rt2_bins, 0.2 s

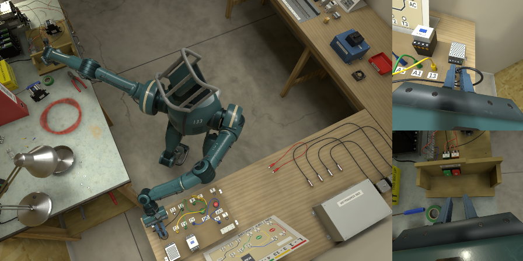R -35 -871 192, -32 -46 -83, -82 57 0, 26. L 640 66 104, 57 58 -59, 71 -71 -1, 12. Base. Camera 665 229 1532, -38 -12 -92, -33 94 1

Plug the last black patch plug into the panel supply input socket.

0 128 128 128 128 128 128 195 128 128 116 127 127 129 255 128 128 128
